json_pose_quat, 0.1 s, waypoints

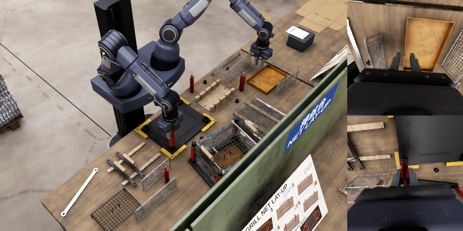R 468 -216 119, -1 0 -100, -1 100 0, 20. L 449 481 79, 0 0 -100, 100 -2 0, 26. Base. Camera 1244 -926 1430, -48 46 -75, 71 70 -4
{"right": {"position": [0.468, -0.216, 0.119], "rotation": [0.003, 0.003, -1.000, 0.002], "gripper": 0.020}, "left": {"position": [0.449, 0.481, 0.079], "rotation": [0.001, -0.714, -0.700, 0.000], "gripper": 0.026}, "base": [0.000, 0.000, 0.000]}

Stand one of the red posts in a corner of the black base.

{"right": {"position": [0.468, -0.216, 0.116], "rotation": [0.001, 0.002, -1.000, 0.000], "gripper": 0.000}, "left": {"rotation": [0.001, -0.712, -0.702, -0.001]}, "base": [0.001, 0.000, 0.000]}
